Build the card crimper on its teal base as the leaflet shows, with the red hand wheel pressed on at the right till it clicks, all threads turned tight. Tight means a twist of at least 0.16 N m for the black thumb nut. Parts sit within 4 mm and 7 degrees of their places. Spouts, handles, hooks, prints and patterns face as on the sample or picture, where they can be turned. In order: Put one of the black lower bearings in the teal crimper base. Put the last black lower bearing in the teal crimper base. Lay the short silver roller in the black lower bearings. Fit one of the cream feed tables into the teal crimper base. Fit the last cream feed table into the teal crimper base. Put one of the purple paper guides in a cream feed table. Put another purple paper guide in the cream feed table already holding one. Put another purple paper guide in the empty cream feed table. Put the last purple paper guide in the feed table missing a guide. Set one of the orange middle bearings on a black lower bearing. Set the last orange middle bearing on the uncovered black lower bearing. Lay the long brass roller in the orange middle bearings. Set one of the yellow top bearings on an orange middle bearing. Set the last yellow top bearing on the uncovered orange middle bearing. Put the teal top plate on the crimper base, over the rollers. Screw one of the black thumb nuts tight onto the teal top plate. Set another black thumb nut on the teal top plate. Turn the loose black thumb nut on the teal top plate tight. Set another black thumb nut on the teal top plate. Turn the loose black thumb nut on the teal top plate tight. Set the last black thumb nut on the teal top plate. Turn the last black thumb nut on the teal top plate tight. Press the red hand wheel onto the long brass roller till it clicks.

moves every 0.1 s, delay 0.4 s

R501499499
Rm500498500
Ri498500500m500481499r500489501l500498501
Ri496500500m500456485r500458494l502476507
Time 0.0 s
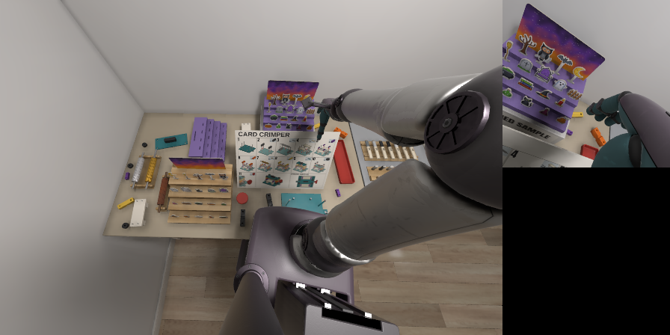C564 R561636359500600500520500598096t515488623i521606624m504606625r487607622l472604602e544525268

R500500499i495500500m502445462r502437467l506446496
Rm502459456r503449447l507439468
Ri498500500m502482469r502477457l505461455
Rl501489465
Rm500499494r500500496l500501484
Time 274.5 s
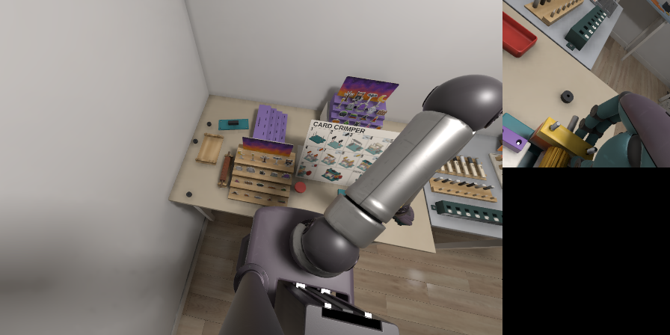C564 R641697290500600501598500482016t515531624i524562625m506561625r490543556l478542551e591563310

Rt500496500i500505500m500505500
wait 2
Ri500502500m500502500r500498503l500498504
Rr500497504l500499503
Rr500498506l501498506
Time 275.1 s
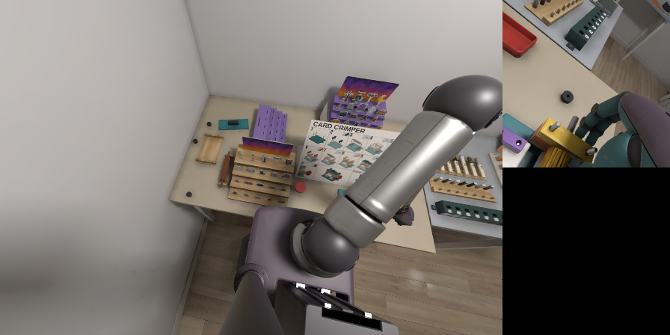C564 R641697290500600501598500482023t515527624i524566625m506565625r490543556l478542551e591563310

Rl501499503
Ri499500500r500500502l500500502
Rr500500502l500500502
Rr500500502
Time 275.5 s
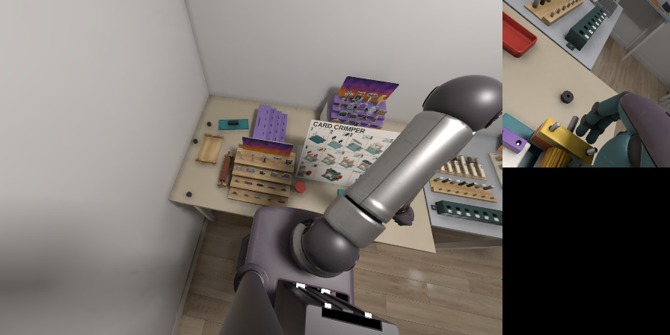C564 R641697290500600501598500482027t515526624i524568625m506568625r490541559l478540554e591563310

Rr500500502
R499499499r500500502l500500502
R499494499r500500502
R499487499l501500501
R494476503501499499500
R486465509500496500500
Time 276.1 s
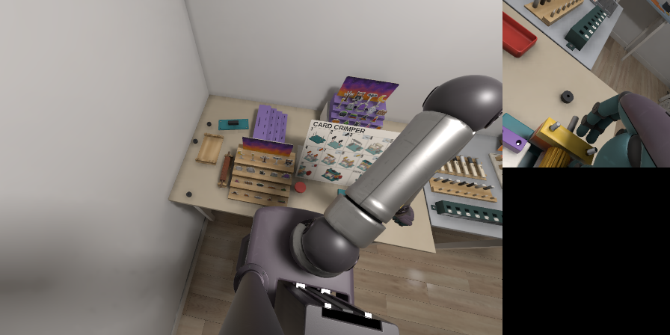C564 R641697290500600501598500482027t515526624i523568625m506568625r490540564l478539558e591563310

R473460520500492500500
R460460530500488500500
R450463537500486500500
R446465540500484500500
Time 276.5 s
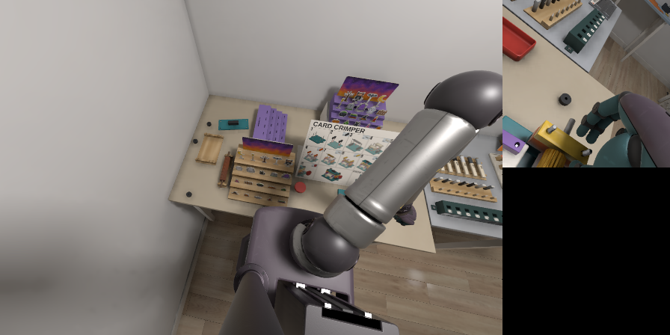C564 R641693291500600502598500482027t515526624i523568625m506568625r490540566l479539559e589560309

R445466541500484500500
R444466542500483500500
R444466542500483500500
R444466542500483500500
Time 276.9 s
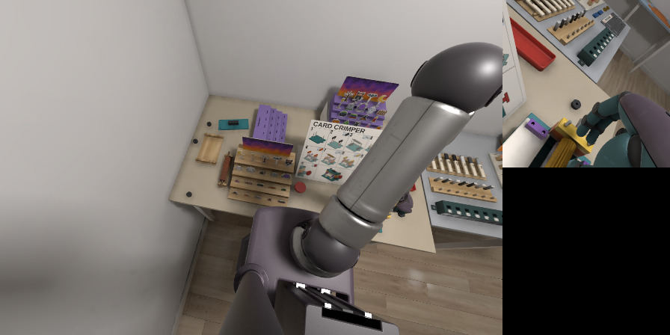C564 R629681300500600501600500494027t515526624i523568625m506568625r490540566l479539559e574549309

R445467541500484500500
R447468540500484500500
R448470540500484501500
R446471541500483501500
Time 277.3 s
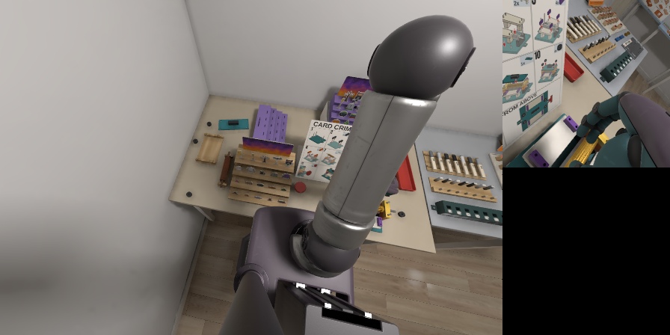C564 R613670313500600501599499512027t515526624i523568625m506568625r490540566l479539559e551540307

R444472543500483500500
R442474545500482500500
R440477546501482500500
R440481547501481500500
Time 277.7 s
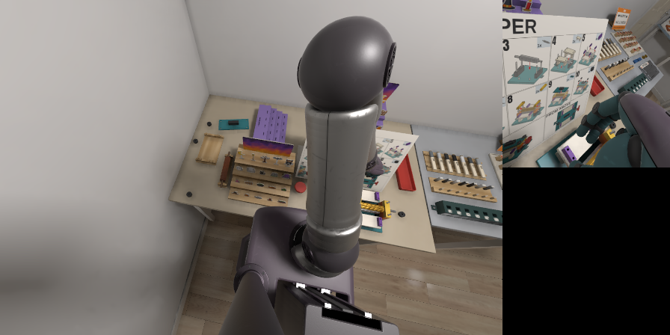C564 R597661326500600501596500528027t515526624i523568625m506568625r490540566l479539559e526537301

R440486546500481500500
R440490546500481500500e468514481
R439495547500481500500e474514487
R439500547500481501500e479513493
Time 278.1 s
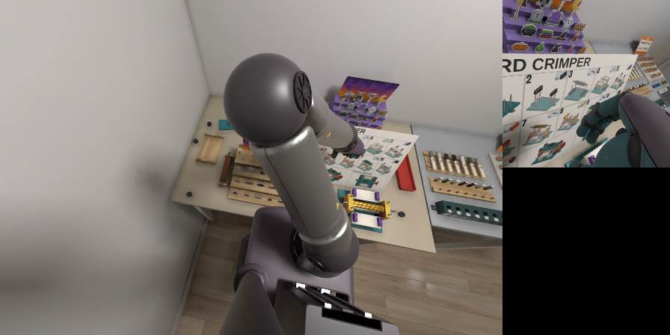C564 R580653340500600501589500546027t515526624i523568625m506568625r490540566l479539559e503541292

R439505547500481501500e485512500
R440509547500482501500e488512505
R441513546500482500500e491513510
R441518545500482500500e492514515
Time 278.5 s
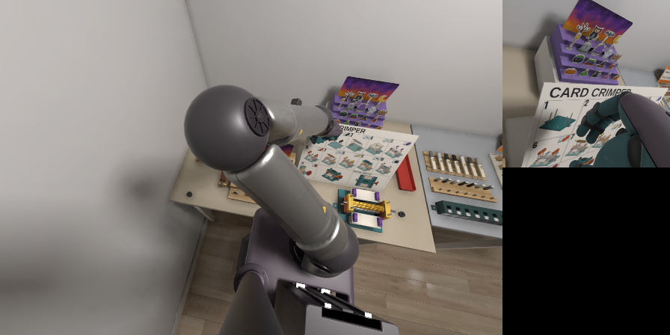C564 R561650355501600500578499563027t515526624i523568625m506568625r490540566l479539559e492546285

R442522545501482500500e493516520
R443526544501482501500e494518524
R445529543501483501500e495521527
R446533542500483501500
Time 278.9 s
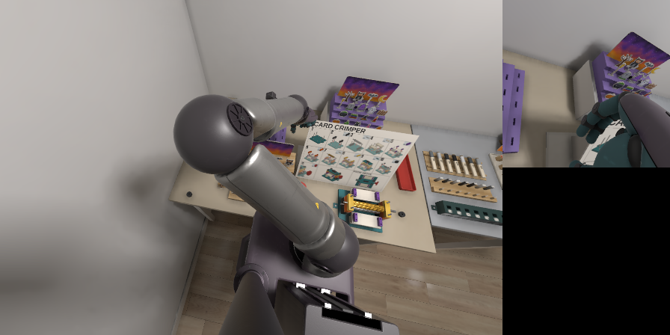C564 R543653370501600500564500576027t515526624i523568625m506568625r490540566l479539559e487550286

R447535541500483500500
R447537541500484500500
R448538541501484500500
R448539540501484501500
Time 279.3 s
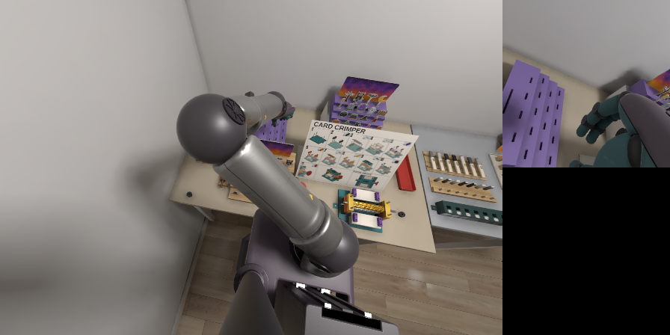C564 R525661384501600500549500587027t515526624i523568625m506568625r490540566l479539559e485556293

R448539540501484501500
R449538540500484501500
R449538540500484500500
R448538540500484500500
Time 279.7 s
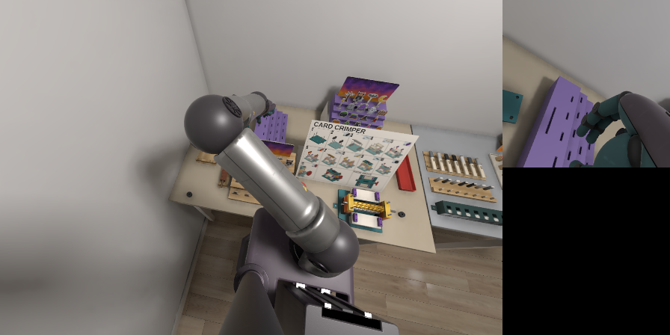C564 R509673397501600500533500594027t515526624i523568625m506568625r490540566l479539559e483565302

R450537539501484500500
R453535538501485501500
R460530532501487501500
R470523524501490501500
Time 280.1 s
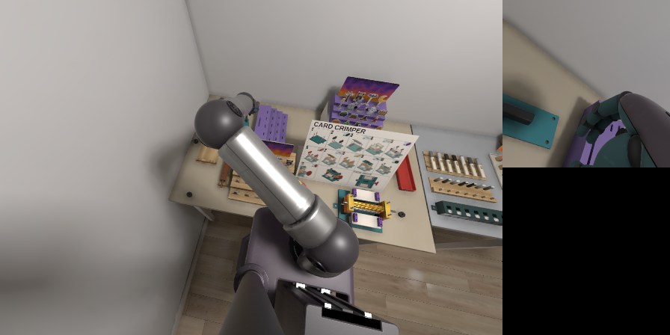C564 R493685409501600500516500599027t515526624i523568625m506568625r490540566l479539559e483577311

R481514515
R490507507
hold
R499500500500499500500
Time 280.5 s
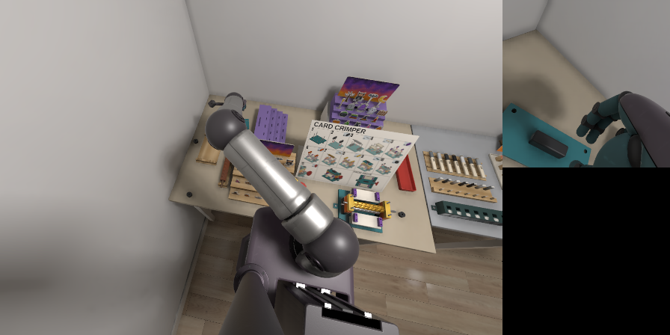C564 R478696421501600500501500600027t515526624i523568625m506568625r490540566l479539559e484593319

hold
R501499499
hold
R501501499
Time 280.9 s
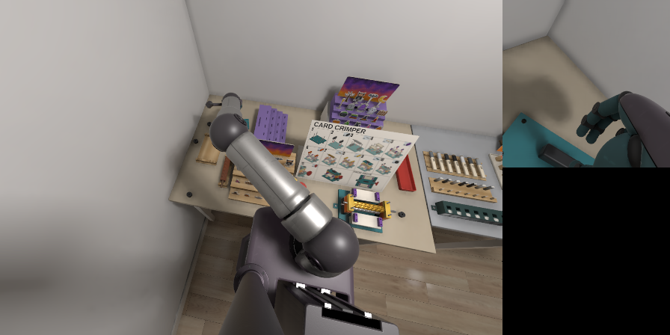C564 R474699424500600500497500600027t515526624i523568625m506568625r490540566l479539559e485599322

R501505499
R501513498
R502523498
R502529498
R502531498
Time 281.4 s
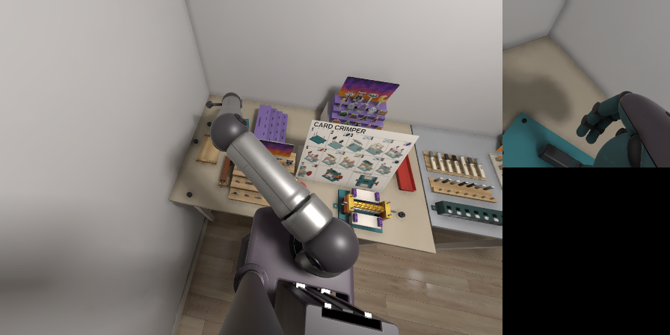C564 R474699424501600500497500600027t515526624i523568625m506568625r490540566l479539559e486599322

R501527498
R501521498
R501514498
hold
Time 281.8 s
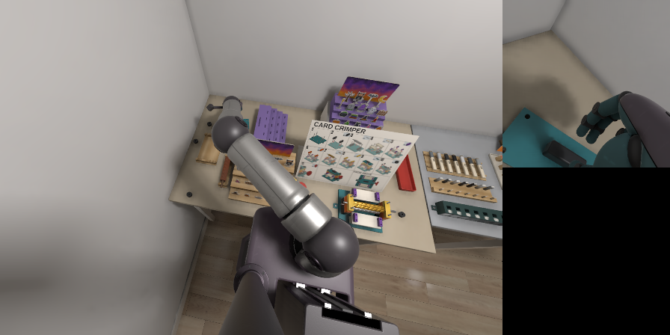C564 R475705424501600500497500600027t515526624i523568625m506568625r490540566l479539559e486603323

hold
hold
hold
hold
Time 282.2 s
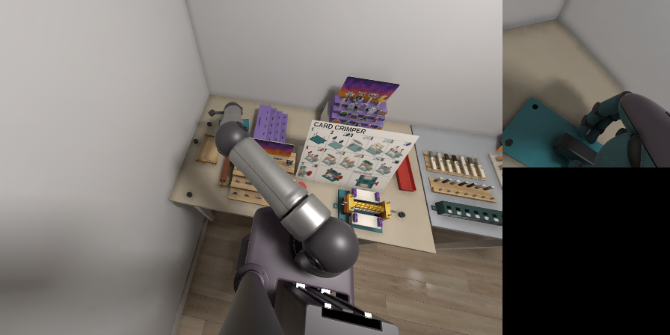C564 R475712424501600500497500600027t515526624i523568625m506568625r490540566l479539559e487610324

R501499499
Rt500505500i500496500m500496500
hold
Rt500505500i500496500m500496500
Rt500504500i500496500m500496500
Rt500499500i500496500m500496500
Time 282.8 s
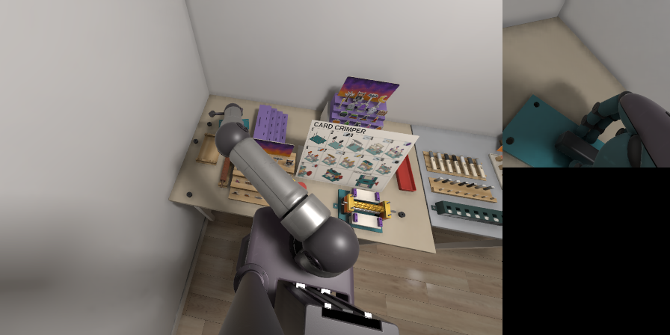C564 R475713424501600500497500600027t515526624i523568625m506568625r490540566l479539559e487610324

Ri500496500m500496500
Rm500501500
Rt501510498i500497499m500497499r500500499l500500499
Rt502519495i499494498m499493497r500500497l500500497
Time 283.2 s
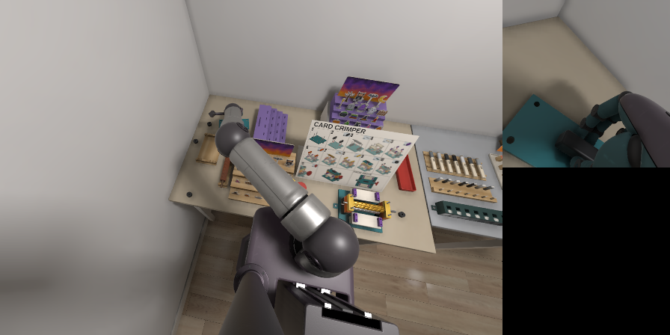C564 R475713424501600500497500600017t515531625i523563625m506563625r490540566l479539559e487610324

Rt502524491i498490496m499490495
Rt502522492r500500497
Rt502522492i498488496m500489495r500500497l501500498
Rl501501498
Rr500500497l501501498
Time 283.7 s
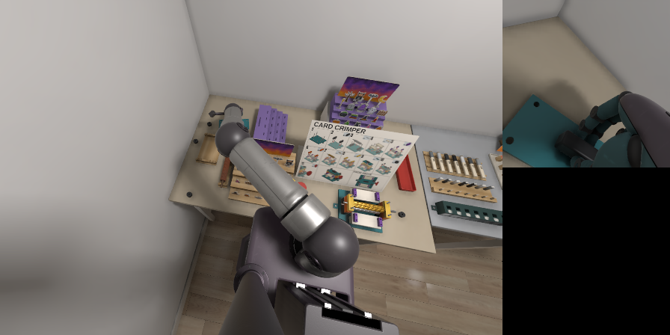C564 R475713424501600500497500600014t515532624i524560625m506561625r490540565l479539558e487610324

Ri499489496m499490496r500500497l500500498
hold
Rr500501497l500500498
hold
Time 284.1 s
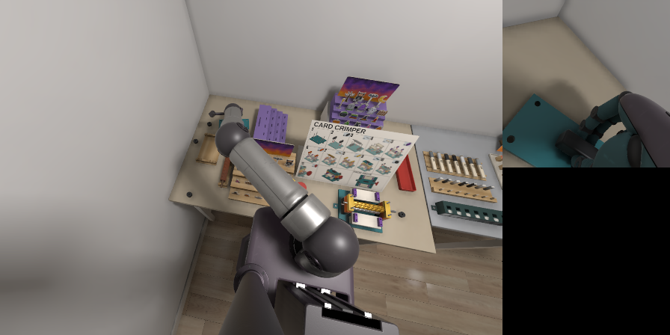C564 R475713424501600500497500600013t515533624i523560625m507560625r490540561l479540555e487610324

hold
R502498499r499501499l500501499
hold
R503498499
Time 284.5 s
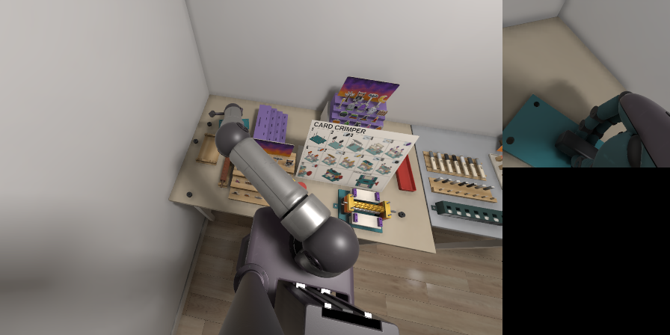C564 R475713424501600500497500600013t515533624i524560625m506560625r491540558l479540553e487610324

Rr500502499l500501499
hold
hold
hold
hold
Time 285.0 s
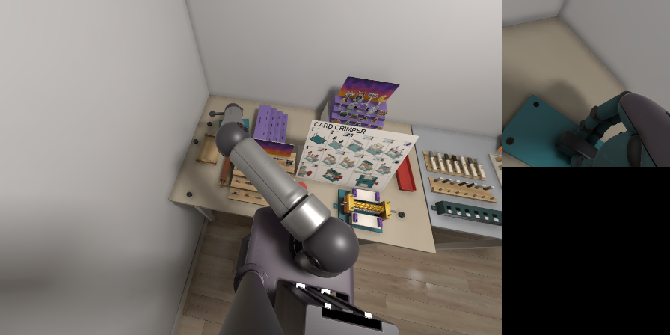C564 R475713424501600500497500600013t515533624i524560625m506560625r490542556l478541551e487610324

Re504499503
hold
Re510493507
hold
Re513492510
R500494498
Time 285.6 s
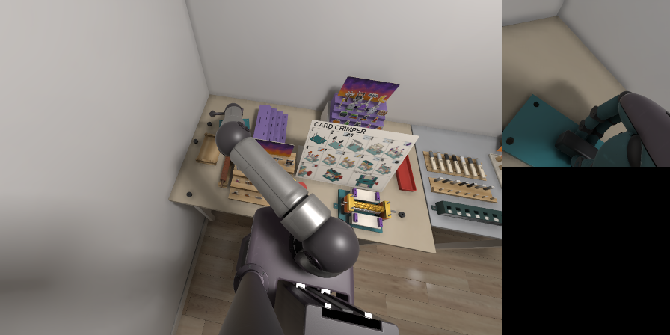C564 R475713424501600500497500600013t515533624i524560625m506560625r490543556l478542551e487610324

R500487498
R501472498
R503456497
R508441493
